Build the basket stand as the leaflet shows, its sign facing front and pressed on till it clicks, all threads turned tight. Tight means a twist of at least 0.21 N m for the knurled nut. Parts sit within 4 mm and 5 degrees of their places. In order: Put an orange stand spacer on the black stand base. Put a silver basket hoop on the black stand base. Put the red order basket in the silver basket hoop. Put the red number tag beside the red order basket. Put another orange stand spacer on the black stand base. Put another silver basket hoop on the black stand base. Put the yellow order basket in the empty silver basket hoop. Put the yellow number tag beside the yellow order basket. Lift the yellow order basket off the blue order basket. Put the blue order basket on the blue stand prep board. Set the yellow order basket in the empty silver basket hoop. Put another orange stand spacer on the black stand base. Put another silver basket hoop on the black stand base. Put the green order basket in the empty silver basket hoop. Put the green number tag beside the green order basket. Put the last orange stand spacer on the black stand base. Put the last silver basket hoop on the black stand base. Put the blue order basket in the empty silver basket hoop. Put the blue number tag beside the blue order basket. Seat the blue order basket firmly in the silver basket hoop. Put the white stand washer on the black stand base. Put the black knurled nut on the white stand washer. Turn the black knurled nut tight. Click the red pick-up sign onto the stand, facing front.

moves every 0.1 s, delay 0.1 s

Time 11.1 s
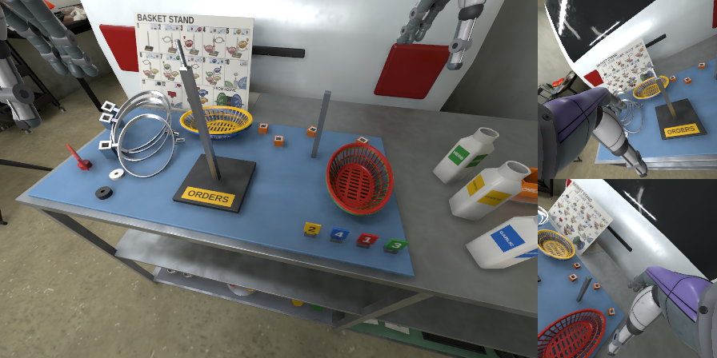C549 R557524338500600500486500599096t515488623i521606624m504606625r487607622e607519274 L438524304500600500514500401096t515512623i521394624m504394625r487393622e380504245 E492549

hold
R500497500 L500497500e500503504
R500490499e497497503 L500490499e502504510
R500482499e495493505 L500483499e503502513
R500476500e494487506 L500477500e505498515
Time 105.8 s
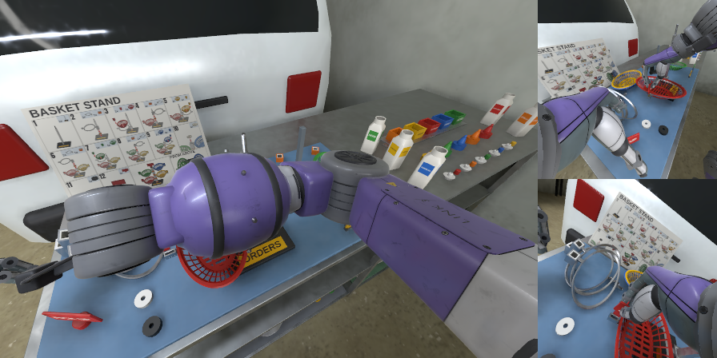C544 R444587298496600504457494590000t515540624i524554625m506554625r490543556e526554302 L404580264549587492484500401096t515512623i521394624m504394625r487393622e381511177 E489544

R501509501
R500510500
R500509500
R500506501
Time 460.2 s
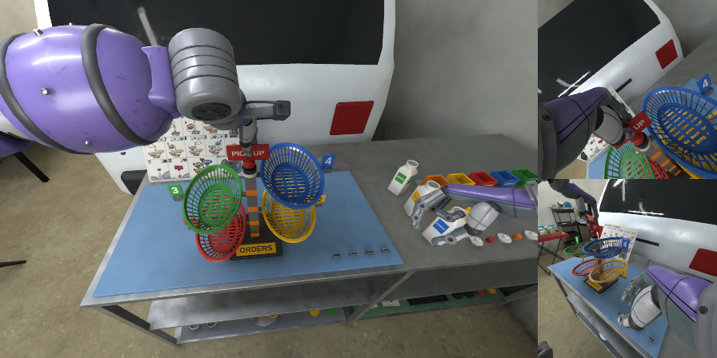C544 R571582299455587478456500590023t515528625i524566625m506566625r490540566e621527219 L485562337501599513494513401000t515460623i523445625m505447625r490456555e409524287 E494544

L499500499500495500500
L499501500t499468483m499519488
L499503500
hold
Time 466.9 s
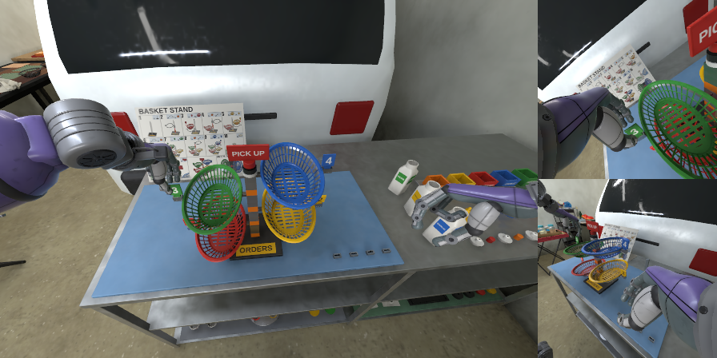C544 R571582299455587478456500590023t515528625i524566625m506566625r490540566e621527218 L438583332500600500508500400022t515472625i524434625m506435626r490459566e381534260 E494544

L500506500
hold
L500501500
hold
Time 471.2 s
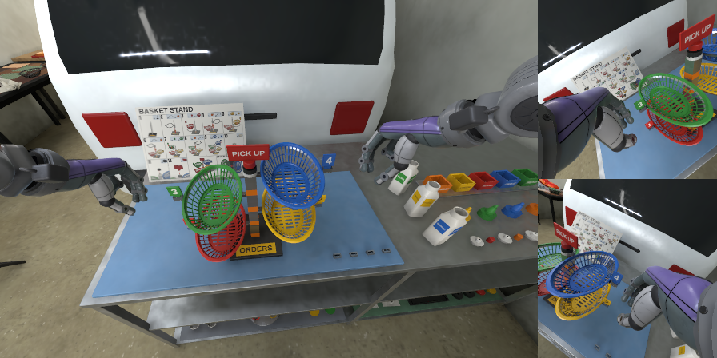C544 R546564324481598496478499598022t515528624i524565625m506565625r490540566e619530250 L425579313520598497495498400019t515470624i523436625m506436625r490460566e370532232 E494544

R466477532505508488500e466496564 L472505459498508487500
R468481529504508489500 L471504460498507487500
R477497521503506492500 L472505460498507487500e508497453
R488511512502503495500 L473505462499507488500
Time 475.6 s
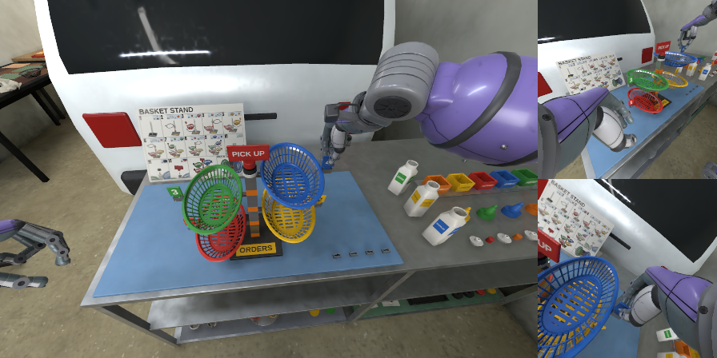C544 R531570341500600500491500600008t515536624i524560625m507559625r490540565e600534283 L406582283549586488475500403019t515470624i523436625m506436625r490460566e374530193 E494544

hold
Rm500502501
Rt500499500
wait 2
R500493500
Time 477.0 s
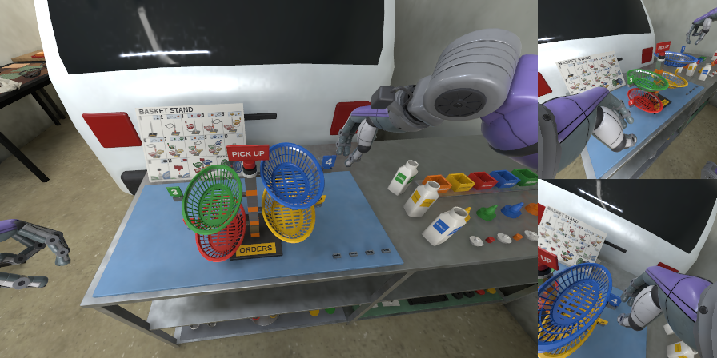C544 R538565333479598502498497600022t515529624i524565626m507565626r490540566e612533267 L406582283549586488475500403019t515470624i523436625m506436625r490460566e373530193 E494544

R513524498500501517500
R509530507500499516500
R506536514500497517500
R503541520500496517500
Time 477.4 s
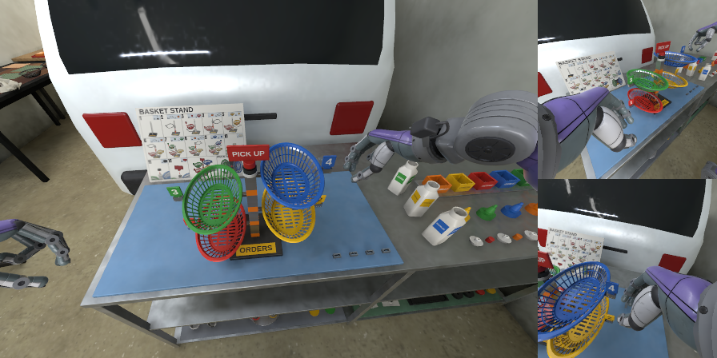C544 R542575332456590503500497600022t515529624i524565626m507565626r490540566e618534253 L406582283549586488475500403019t515470624i523436625m506436625r490460566e374530193 E494544

R501542523500496515500
R494539518500497511500
R489531510500499506500
R491518503
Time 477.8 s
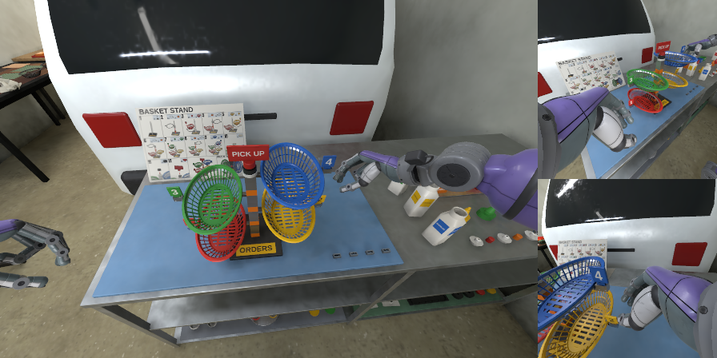C544 R541591340437578500495497600022t515529624i524565626m507566626r490540566e616540256 L406582283549586488475500403019t515470624i523436625m506436625r490460566e373530193 E494544

hold
R500500500501500500500
R500500500
hold
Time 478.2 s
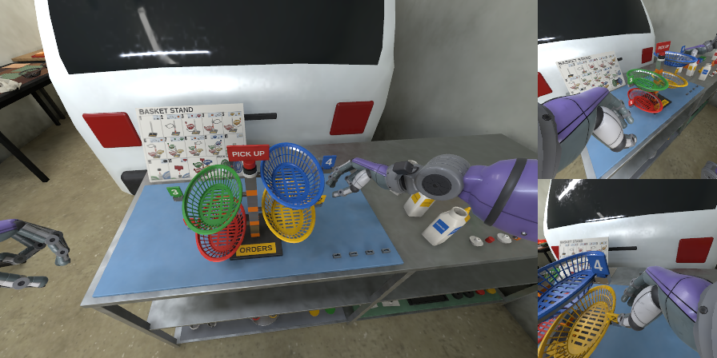C544 R539596341435576500495496600022t515529624i524565626m507566626r490540566e615542258 L406582283549586488475500403019t515470624i523436625m506436625r490460566e374530193 E494544

R499501500
R497503500499499500500
R494506501498499500500e497500508
R490510501498499499500
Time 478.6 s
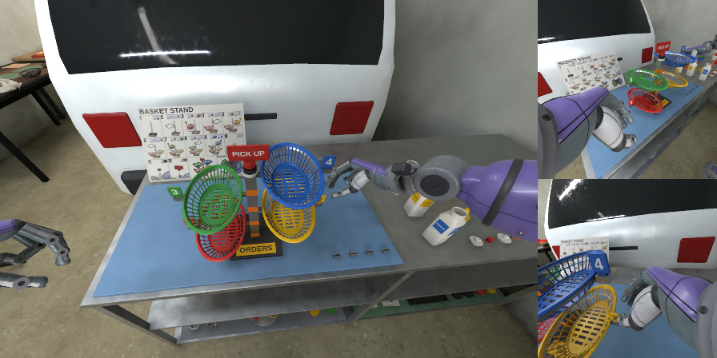C544 R538597341435576498494497600022t515529624i524565626m507566626r490540566e615543259 L406582283549586488475500403019t515470624i523436625m506436625r490460566e374530193 E494544

R488511501498498499500
R488511501498498500500
R490510501
R494507500
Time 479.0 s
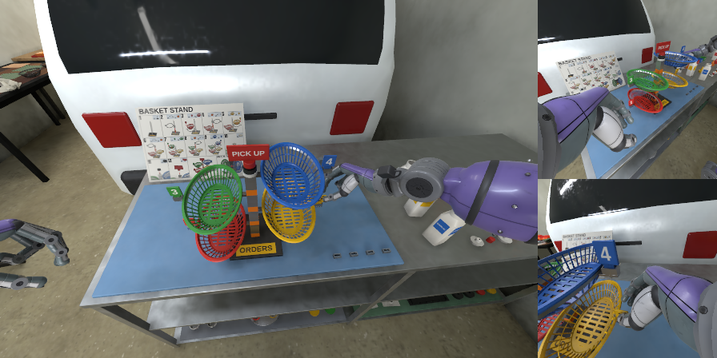C544 R534601341436577495492500600022t515529624i524565626m507566626r490540566e612544263 L406582283549586488475500403019t515470624i523436625m506436625r490460566e374529193 E494544

R496504500
hold
hold
hold
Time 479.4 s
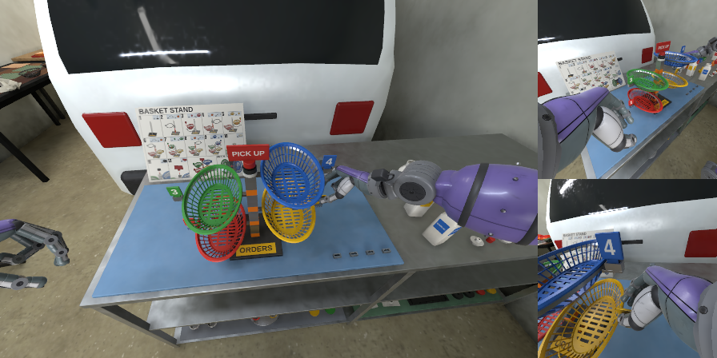C544 R532603341436576495492500600022t515529624i524565626m507566626r490540566e611546264 L406582283549586488475500403019t515470624i523436625m506436625r490460566e374529193 E494544

Rt500505500i500494500m500494500
hold
Ri500494500m500494500
Rt500504500i500495500m500494500
Rt500504500
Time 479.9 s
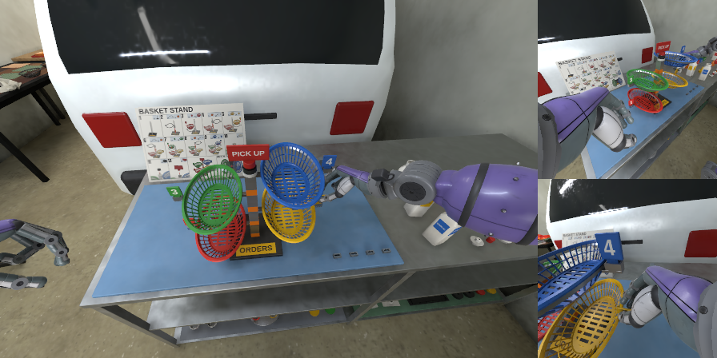C544 R532603341436577495492500600011t515533624i524559626m507559626r490540566e612546264 L406582283549586488475500403019t515470624i523436625m506436625r490460566e374529193 E494544

Rt500504500
Rt500505499i500496499m499497499
Rt500501500i500499500m500500499
hold
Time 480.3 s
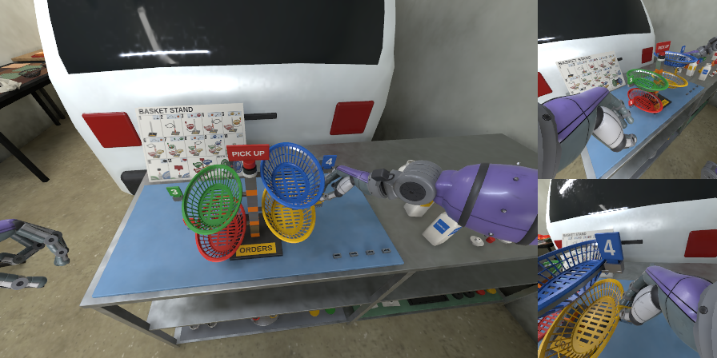C544 R532603341436577495492500600002t515538624i524555626m506555626r490540566e612546264 L406582283549586488475500403019t515470624i523436625m506436625r490460566e374529193 E494544

Ri500501500m500501500
hold
hold
hold
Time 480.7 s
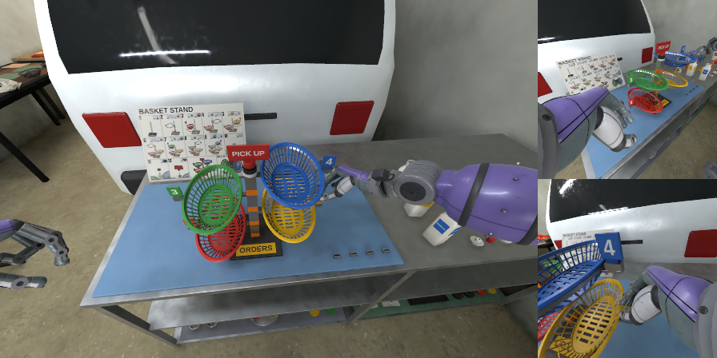C544 R532603341436577495492500600004t515537624i524556626m506556625r490540566e612546264 L406582283549586488475500403019t515470624i523436625m506436625r490460566e374529193 E494544

Rt500495500i500506500m500506500
Rt500493500i500508500m500508500
hold
hold
Rt500498500
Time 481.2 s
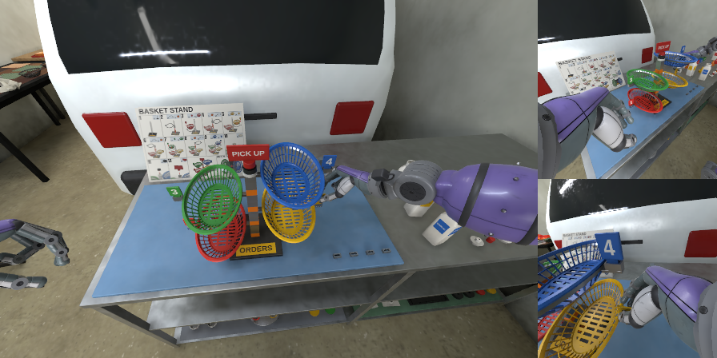C544 R532603341436577495492500600016t515531624i524563625m506563625r490540566e612546264 L406582283549586488475500403019t515470624i523436625m506436625r490460566e374529193 E494544

hold
hold
hold
R505495500
R510489500
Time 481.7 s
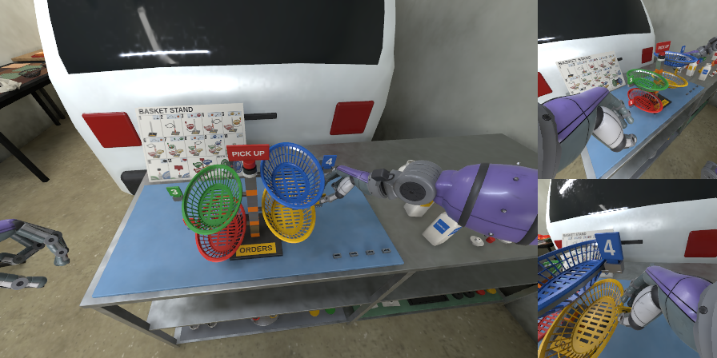C544 R532602341436576495492500600019t515530624i524564626m506564625r490540566e612546264 L406582283549586488475500403019t515470624i523436625m506436625r490460566e374529193 E494544

R517483495500498499500
R523481488500496498500
R527482477501494497500
R529484468501492497500
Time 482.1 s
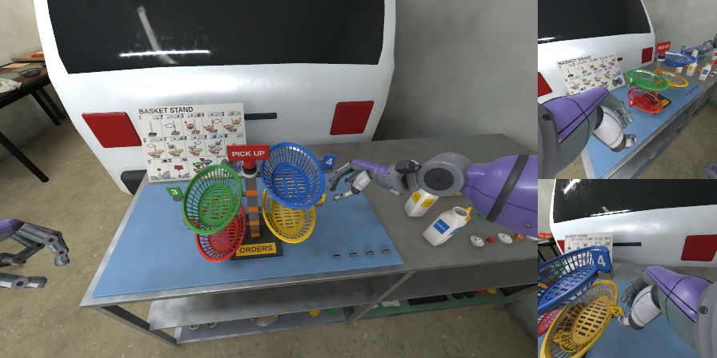C544 R540595337438578493488500599019t515530624i524564626m506564625r490540566e615541259 L406582283549586488475500403019t515470624i523436625m506436625r490460566e374529193 E494544

R530486463501490496500
R530486462501490495500
R531486460500489495500
R531486460500489496500
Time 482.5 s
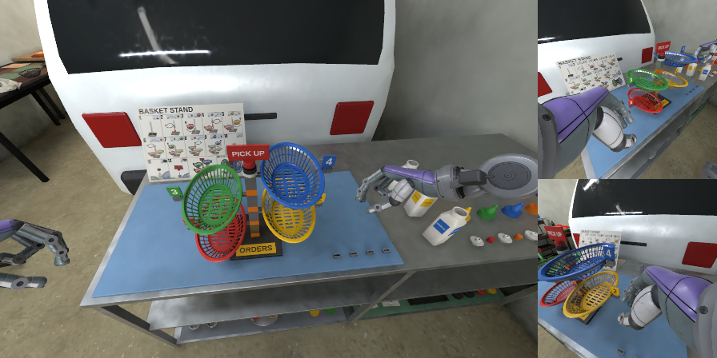C544 R554589320445582486475499597019t515530624i524564626m506564625r490540566e620532243 L406582283549586488475500403019t515470624i523436625m506436625r490460566e374529193 E494544

R531487461501489496500
R529487463501490496500e499487463
R524489469500492496500
R517493478500494497500
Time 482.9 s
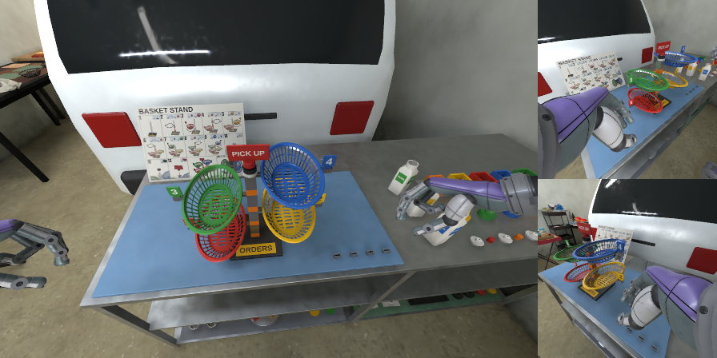C544 R567583304452586481461499592019t515530624i524564626m506564625r490540566e621523225 L406582282549586488475500403019t515470624i523436625m506436625r490460566e374529193 E494544

R509497488
hold
R500500500499499500500
hold
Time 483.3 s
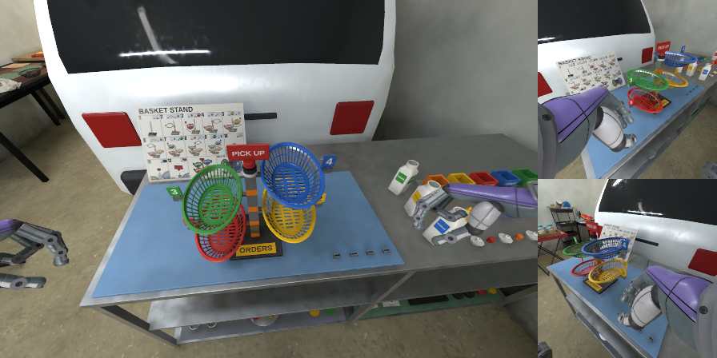C544 R570582299455587479457500590019t515530624i524564626m506564625r490540566e620521219 L406581282549586488475500403019t515470624i523436625m506436625r490460566e374529193 E494544

hold
L505498507501498503500t500501500i500498500m500498500
L512496517501497506500
L519493527501495508500
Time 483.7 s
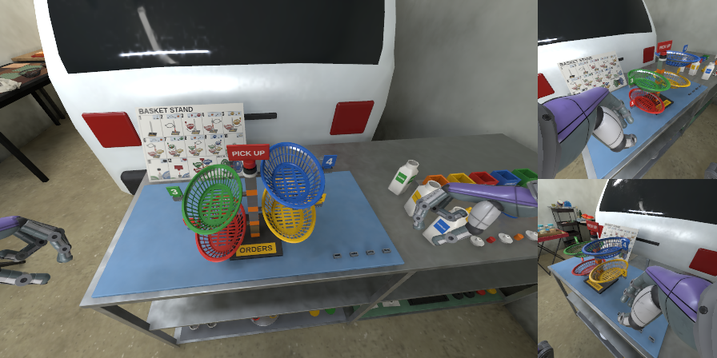C544 R570581299455587478456500590019t515530624i524564626m506564625r490540566e620521220 L407581285546588489477500403020t515471624i523436625m506436625r490460566e374529193 E494544

L525491535501493511500
L528490538502492512500
L528490539503492512500
L528489540503492512500
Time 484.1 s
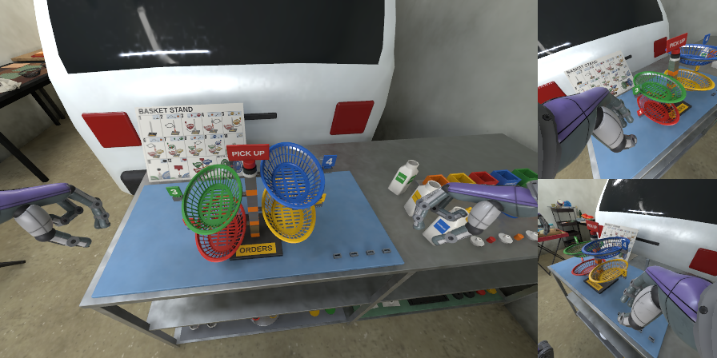C544 R570582299455587478456500590019t515530624i524564626m506564625r490540566e620521219 L418578300532594495487499401022t515471624i523434625m506435625r490460566e370529207 E494544

L528489541503492512500
L527489539503491512500
L528490540503491513500e512501567
L528490540503492513500
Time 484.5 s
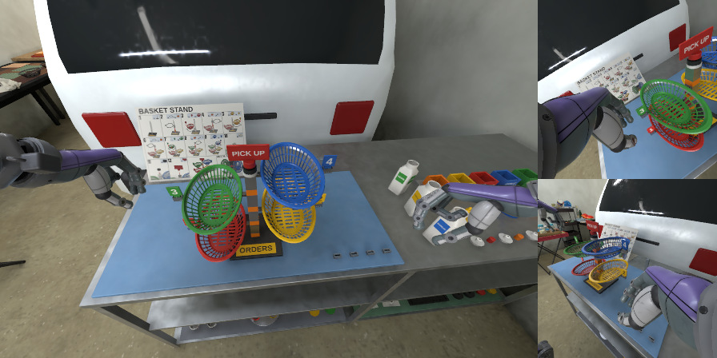C544 R570581299455587478456500590019t515530624i524564626m506564625r490540566e620521220 L429573318515599502500502400022t515471624i523434625m506435625r490460566e370532232 E494544

L525493537502493512500
L517506525501495508500
R500500500 L509516512501497504500
L502514504
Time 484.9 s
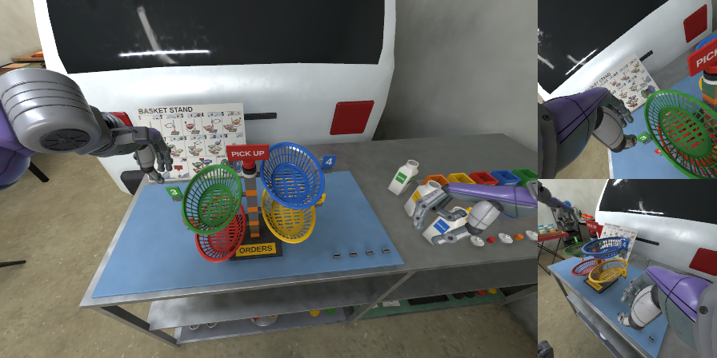C544 R570582299455587478456500590019t515530624i524564626m506564625r490540566e620521219 L438573331501600505508505400022t515471624i523434625m506434625r490460566e379532257 E494544

L500505501
hold
hold
L499505501499500500500
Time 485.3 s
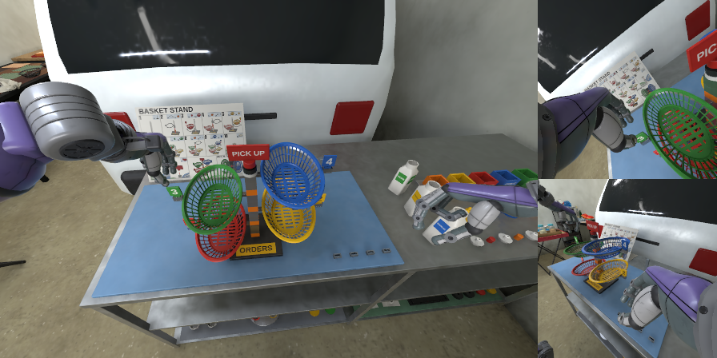C544 R571582299455587478456500590019t515530624i524564626m506564625r490540566e620521220 L438575332500600505509505401022t515471624i523434625m506434625r490460566e380533259 E494544

L499509501498500500500
L500514502497500500500
L499517503496500500500
L499517502
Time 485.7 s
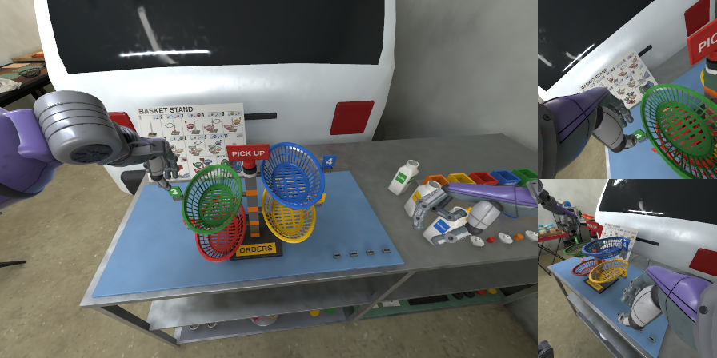C544 R571582299455587478456500590019t515530624i524564626m506564625r490540566e620521220 L438580332500600502509502400022t515471624i523434625m506434625r490460566e380535260 E494544

L500514501
L500509501500500500500
L500506501
hold
